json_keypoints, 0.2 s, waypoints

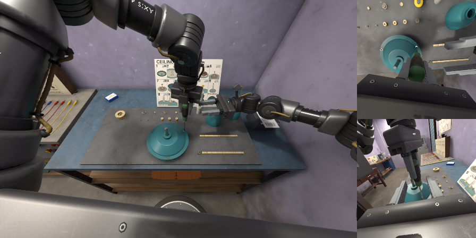R 509 -62 217, -19 98 -6, 98 19 0, 50. L 491 14 214, 0 0 -100, -22 -98 0, 29. Base. Head 6 50. Camera 126 8 588, 64 6 -77, 10 -100 0
{"right": {"points": [531.2, -179.6, 224.7, 474.3, -68.4, 217.5, 543.6, -55.3, 217.4]}, "left": {"points": [491.1, 13.4, 333.6, 485.7, -10.5, 213.5, 496.4, 37.5, 213.6]}, "base": [0.0, 0.0, 0.000], "head": [0.099, 0.872]}

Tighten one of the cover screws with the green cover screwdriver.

{"right": {"points": [530.8, -179.4, 225.3, 474.7, -67.9, 217.6, 544.0, -55.2, 217.8]}, "left": {"points": [491.1, 15.2, 331.4, 483.9, 8.4, 211.4, 498.2, 22.4, 211.4]}, "base": [-0.1, 0.0, -0.001]}
